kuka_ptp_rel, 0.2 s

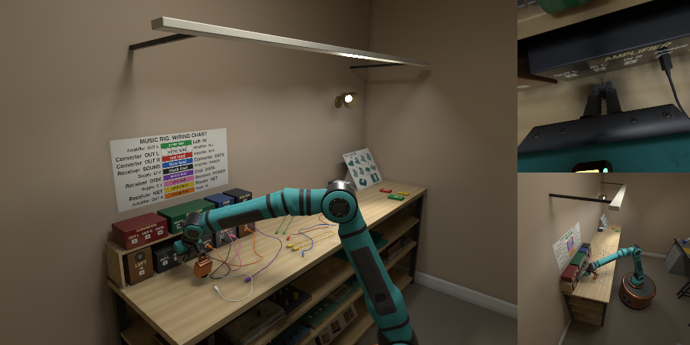R joints -22 19 89 -24 46 -135, 897 275 51, 54 -9 -84, -16 -99 0, 10. Camera -100 1122 733, 55 -80 -24, -82 -57 -1

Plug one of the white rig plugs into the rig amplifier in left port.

PTP_REL {A1 0.25, A2 0.38, A3 -0.58, A4 0.73, A5 0.04, A6 -0.61}
GRIP(0.0)
